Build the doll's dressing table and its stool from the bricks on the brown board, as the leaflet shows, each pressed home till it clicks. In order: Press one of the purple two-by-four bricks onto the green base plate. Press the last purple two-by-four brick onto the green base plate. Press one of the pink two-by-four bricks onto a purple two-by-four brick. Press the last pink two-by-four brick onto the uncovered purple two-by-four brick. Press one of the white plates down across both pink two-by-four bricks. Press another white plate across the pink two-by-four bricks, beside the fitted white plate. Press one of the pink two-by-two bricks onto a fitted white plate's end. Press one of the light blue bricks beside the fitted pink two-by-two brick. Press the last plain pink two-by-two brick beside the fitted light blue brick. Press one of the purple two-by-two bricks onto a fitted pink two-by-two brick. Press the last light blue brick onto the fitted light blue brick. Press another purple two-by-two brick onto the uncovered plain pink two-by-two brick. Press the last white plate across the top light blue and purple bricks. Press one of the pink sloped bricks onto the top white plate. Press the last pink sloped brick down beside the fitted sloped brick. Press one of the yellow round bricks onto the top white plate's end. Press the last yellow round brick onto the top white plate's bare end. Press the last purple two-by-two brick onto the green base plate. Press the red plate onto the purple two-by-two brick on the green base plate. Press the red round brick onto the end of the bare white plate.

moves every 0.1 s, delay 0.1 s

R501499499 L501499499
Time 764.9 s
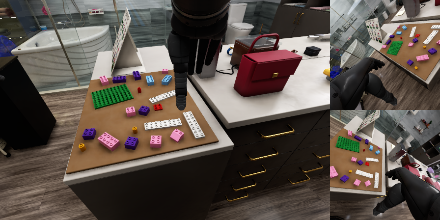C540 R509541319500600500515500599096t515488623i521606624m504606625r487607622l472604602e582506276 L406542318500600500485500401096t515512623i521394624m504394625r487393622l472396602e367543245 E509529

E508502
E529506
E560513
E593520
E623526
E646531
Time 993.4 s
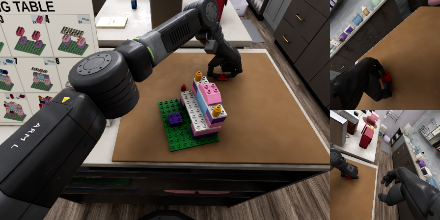C553 R576523330500600500537500593027t515525625i524567625m506568626r490540566l478539559e618508257 L549599361500600500400500501015t517475607i517433608m506456574r490460565l479461560e475555305 E502542

Lt501488495i502512494m500500497r500500497l501500497
Lm500500497r500500497
Lm500500497l501500497
Lm500500497r500500497
hold
Lm500500497r500499497l500500498
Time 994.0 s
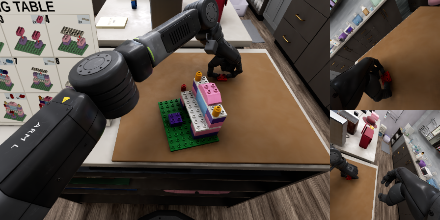C553 R576523330500600500537500593027t515525625i524567625m506568626r490540566l478539559e618508257 L549599361500600500400500501015t517475607i518433608m506456567r491460560l480461554e475555305 E502542

hold
L499499498m500500497l500499498
hold
Lm500499498r499499499l500499499
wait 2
L498489497500499500500r500498499l500499499
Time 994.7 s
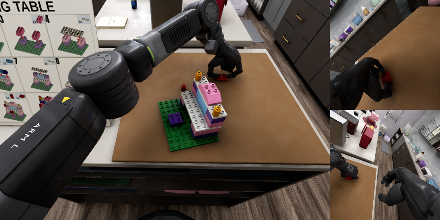C553 R576523330500600500537500593027t515525625i524567625m506568626r490540566l478539559e618508257 L549599361500600501400500501016t517475607i518433608m506455563r490459557l479460552e475555305 E502542

L496477495501497500500e487487505
L491465491501492500500e469480510
L486461487500486500500
L482458481500480499500
L478455476500474499500
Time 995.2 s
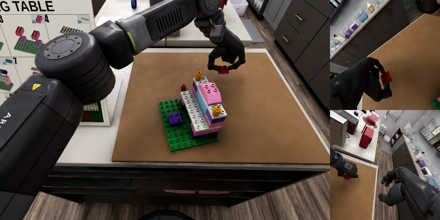C553 R576523330500600500537500593027t515525625i524567625m506568626r490540566l478539559e618508257 L546586357499600501401499488016t517475607i518433608m506455563r490457556l478459551e464548308 E502542

L474453470500469500500e449455497
L472453467499466500500e456447489
L472455466499465499500
L471461467499464499500
L471470468499464500500
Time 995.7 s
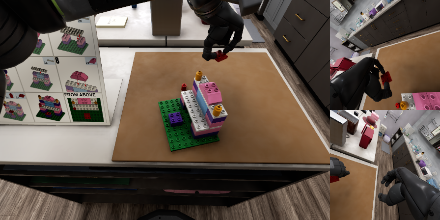C553 R576522330500600500537500593027t515525625i524567625m506568626r490540566l478539559e618508257 L534565344500600501420501440016t517475607i518433608m506455563r490457556l478459551e441527306 E502542

L471481468499464500500
L472493468499465500500
L471504468499465500500e494471481
L471512469499465500500
L471517469500465500500
